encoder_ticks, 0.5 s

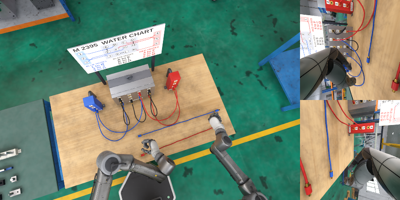R joints -27 75 5 115 15 -38 8, 490 -674 123, 30 -69 -66, 91 41 0, 14, tips 15 30 134, 16 72 135, 7 47 80, -11 43 71. L joints 102 -3 -101 108 64 -114 98, 460 -123 134, 23 72 -65, -95 31 0, 14, tips 15 -29 134, 16 -72 135, 7 -46 80, -11 -43 71. Torso joints 730. Base. Camera 459 -161 1350, 23 -8 -97, -30 -95 1
1736,2900,2107,3357,2213,1619,2134,14,15,30,134,16,72,135,7,47,80,-11,43,71,3204,2009,894,3275,2778,748,3159,14,15,-29,134,16,-72,135,7,-46,80,-11,-43,71,730,0,0,2048

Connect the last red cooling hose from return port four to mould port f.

1765,2776,2085,3314,2080,1482,2209,13,15,30,134,16,73,135,6,47,80,-11,43,71,3181,1915,855,3188,2976,738,3365,14,15,-29,134,16,-72,135,7,-46,80,-11,-43,71,731,0,0,2048
